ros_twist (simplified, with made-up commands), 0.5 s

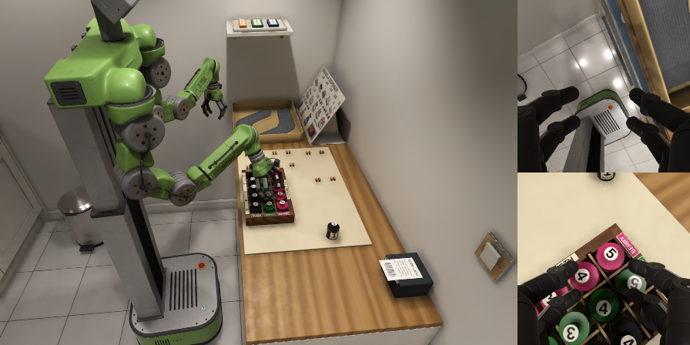R 500 -92 116, 39 -32 -87, -64 -77 0, 53, tips 18 -35 147, 18 34 147, -18 35 147, -18 -35 147. L 309 525 137, 0 -1 -100, 85 -52 0, 54, tips 18 35 147, 18 -35 146, -18 -35 146, -18 35 147. Base. Camera 277 -1020 992, 13 76 -63, 99 -17 0

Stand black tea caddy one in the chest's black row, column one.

right_twist: {linear: {x: 0.156, y: -0.128, z: 0.007}, angular: {x: 0.00, y: 0.00, z: 0.56}}
right_gripper: {position: 0.053}
right_thumb: {thumb_x: 0.000, thumb_y: 0.000, thumb_z: 0.000}
right_index: {index_x: 0.000, index_y: 0.000, index_z: 0.000}
right_middle: {middle_x: 0.000, middle_y: 0.000, middle_z: 0.000}
right_ring: {ring_x: 0.000, ring_y: 0.000, ring_z: 0.000}
left_twist: {linear: {x: 0.000, y: 0.000, z: 0.000}, angular: {x: 0.00, y: 0.00, z: 0.00}}
left_gripper: {position: 0.054}
left_thumb: {thumb_x: 0.000, thumb_y: 0.000, thumb_z: 0.000}
left_index: {index_x: 0.000, index_y: 0.000, index_z: 0.000}
left_middle: {middle_x: 0.000, middle_y: 0.000, middle_z: 0.000}
left_ring: {ring_x: 0.000, ring_y: 0.000, ring_z: 0.000}
cmd_vel: {linear: {x: 0.000, y: 0.000}, angular: {z: 0.000}}
